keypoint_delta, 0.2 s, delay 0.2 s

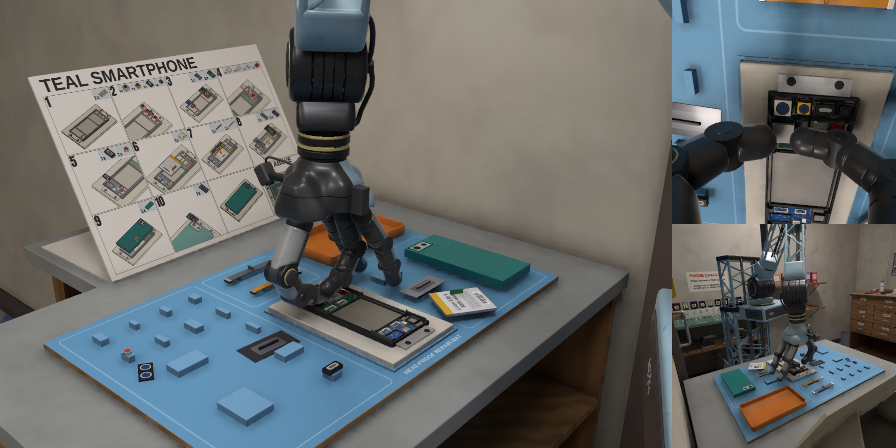R -22 412 805, -4 100 -4, 66 6 75, 9, tips 0 -18 158, 30 113 167, 0 15 161, -30 110 168. Camera 1308, 0 37 93, 100 0 0

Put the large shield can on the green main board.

R500503500506500507493499493t500502499i500503498m500497498r500500500
